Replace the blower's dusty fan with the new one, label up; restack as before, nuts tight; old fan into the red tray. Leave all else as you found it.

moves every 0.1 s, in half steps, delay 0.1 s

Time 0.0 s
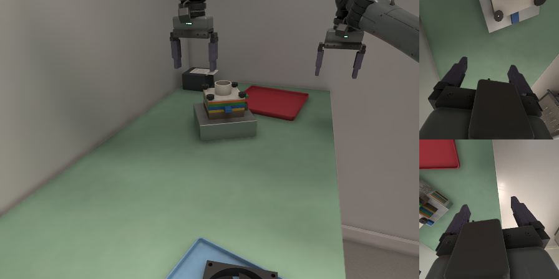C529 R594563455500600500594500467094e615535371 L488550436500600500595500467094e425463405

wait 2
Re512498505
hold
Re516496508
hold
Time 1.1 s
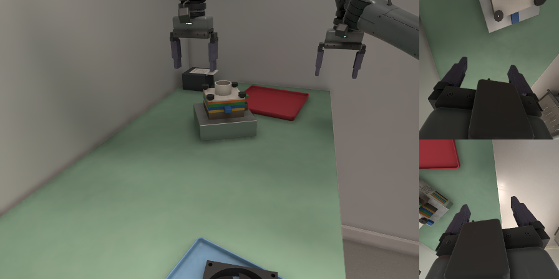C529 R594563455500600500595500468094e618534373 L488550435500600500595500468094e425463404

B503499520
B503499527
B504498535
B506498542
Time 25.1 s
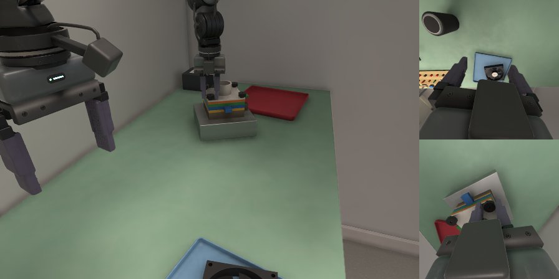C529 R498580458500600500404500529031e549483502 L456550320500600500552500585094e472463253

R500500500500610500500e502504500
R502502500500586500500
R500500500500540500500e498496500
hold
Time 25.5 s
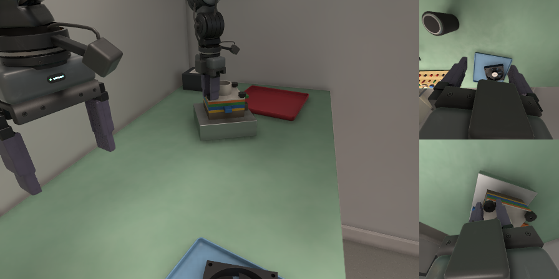C529 R498580458500600500446500584031e550484502 L456550320500600500552500585094e472463253

R498498500500500500500
hold
hold
R500500500500500500489
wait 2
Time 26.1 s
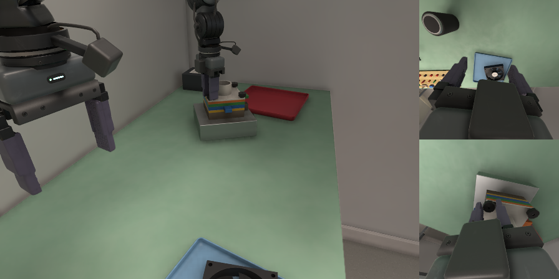C529 R498580458500600500446500584024e549484502 L456550320500600500552500585094e472463253

hold
R500500500500500500493
hold
R500500500500474500500
R500500500500428500500
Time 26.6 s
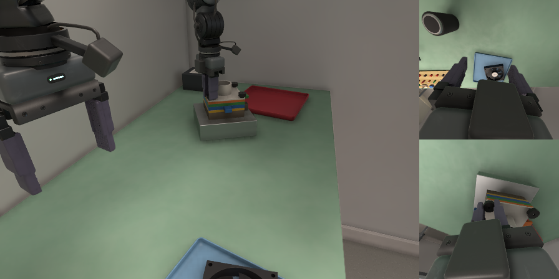C529 R498580458500600500434500575024e549483502 L456550320500600500552500585094e472463253

R500500500500400500500
R500500500500390500500e490478502
R500500500500388500500
R500500500500388500500
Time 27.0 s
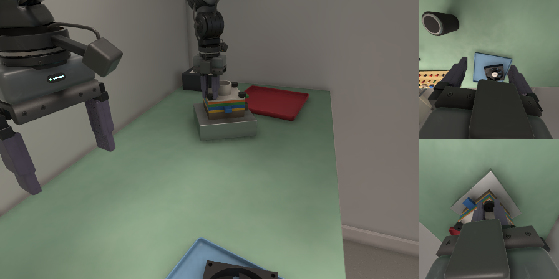C529 R498580458500600500401500511024e547479502 L456550321500600500552500585094e472463253

R500500500500390500500e488476501
R500500500500388500500
R500500500500388500500
R502500500500388500500
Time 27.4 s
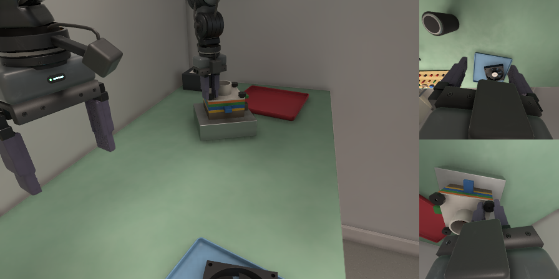C529 R497580458500600500427500432024e544475502 L456550320500600500552500585094e472463253

R502500500500388500500e485472497
R502500500500390500500
R502500500500390500500
R502500500500388500500
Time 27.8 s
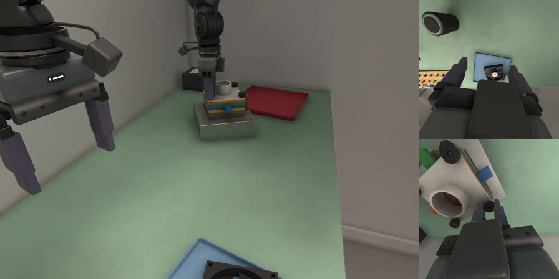C529 R497580458500600500514500401024e541469501 L456550320500600500552500585094e472463253

R502500500500388500500
R502500500500388500500
R502500501500388500500e496488499
R500500502500388500500
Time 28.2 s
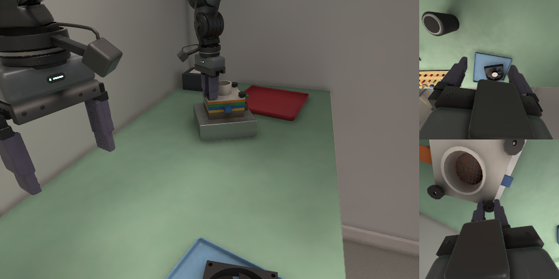C529 R497580458500600500578500437024e539465500 L456550320500600500552500585094e472463253

R500500502500390500500e502502501
R500500502500390500500
R500500502500388500500
R500500502500388500500
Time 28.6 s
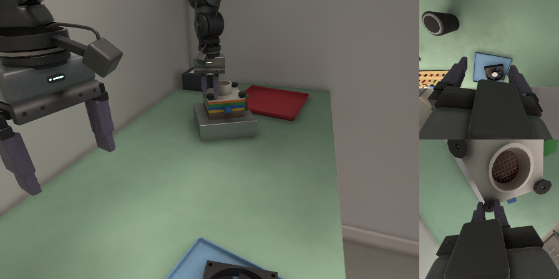C529 R498580458500600500598500518024e537464499 L456550320500600500552500585094e473464253

R500500502500414500500
R500500502500460500500
hold
hold
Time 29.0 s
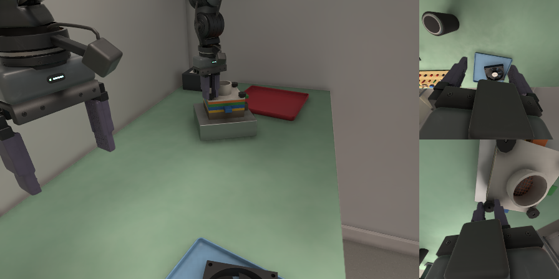C529 R498580458500600500584500554024e536461498 L456550320500600500552500585094e473464253

R500500502500500500510
R500500502500500500507
hold
hold
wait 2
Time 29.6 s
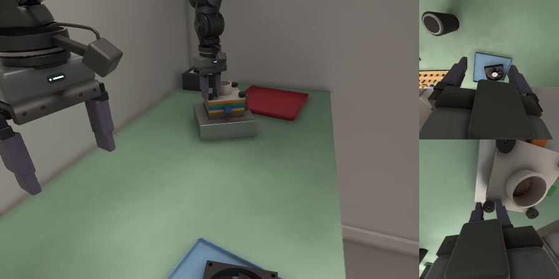C529 R498580458500600500584500554031e536461498 L456550321500600500552500585094e472464253

R500500498498508500500
R500500498500548500500
R500500500500592500500
R498500500500610500500
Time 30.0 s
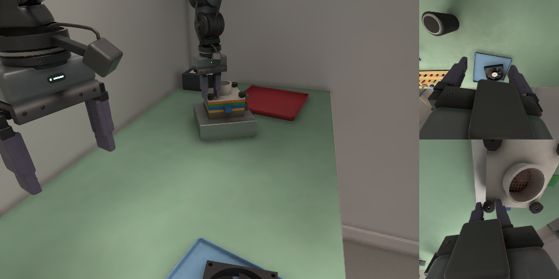C529 R498580458500600500598500520031e538464500 L456550320500600500552500585094e473464253

R500500500500614500500
R500500498500614500500e514518507
R500500500500612500500
R498500500500612500500
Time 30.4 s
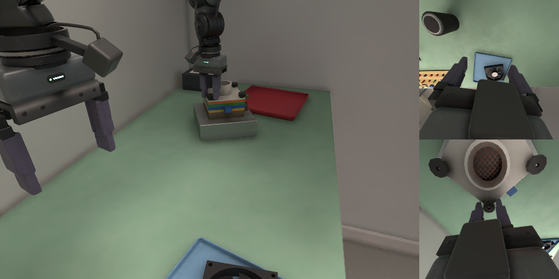C529 R498580458500600500579500438031e541469501 L456550321500600500552500585094e472463253

R500500500500614500500
R500500500500614500500
R500500500500614500500
R500500500500614500500e511518502
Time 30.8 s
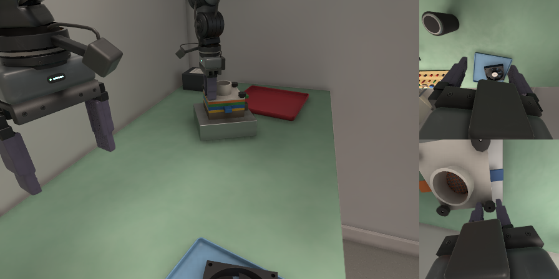C529 R498580458500600500492500400031e545475502 L456550320500600500552500585094e472463253

R500500500500614500500
R500500500500612500500
R502500500500612500500
R500500500500614500500
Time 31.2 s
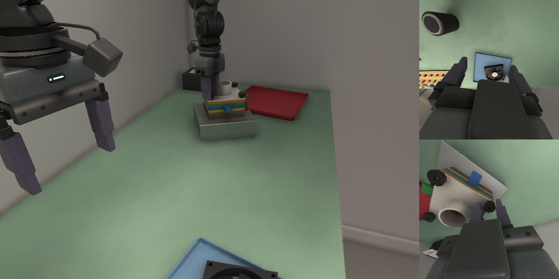C529 R498579458499600500419499442031e548480502 L456550321500600500552500585094e472463253

R500500500500614498500e506516499
R500500500500612498500
R498500500500604500500
R500502500500566500500
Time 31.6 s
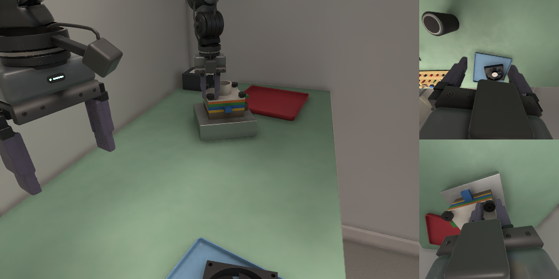C529 R498580458500600500401500511031e550484502 L456550320500600500552500585094e473464253

hold
hold
R500500500500500500500
hold
R500500500500500500469
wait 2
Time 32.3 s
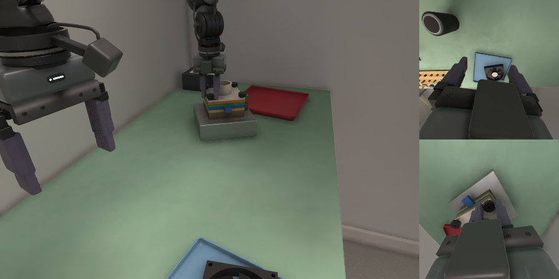C529 R498580458500600500402500522031e550484502 L456550321500600500552500585094e473464253

hold
hold
hold
R500500500500492500500
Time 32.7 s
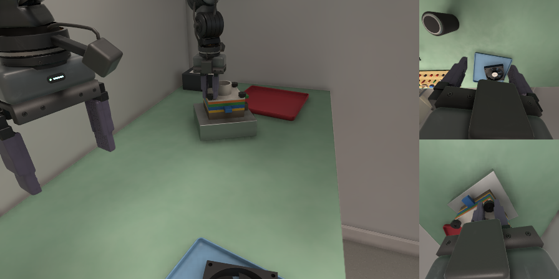C529 R498580458500600500402500522024e550484502 L456550321500600500552500585094e473464253

R500500500500452500500
R500500500500410500500e490480502
R500498500500392500500
R500498500500390500500
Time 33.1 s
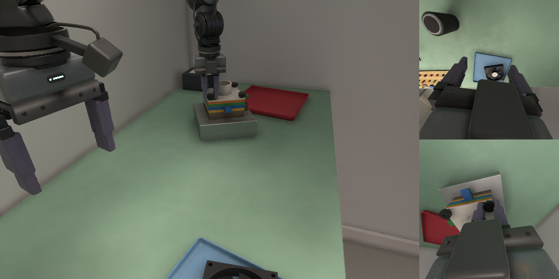C529 R497580458500600500411500455024e548481502 L456550320500600500552500585094e473464253

R502498500500390502500
R502498500500388502500e490476500
R502498500500388500500
R502498500500390500500
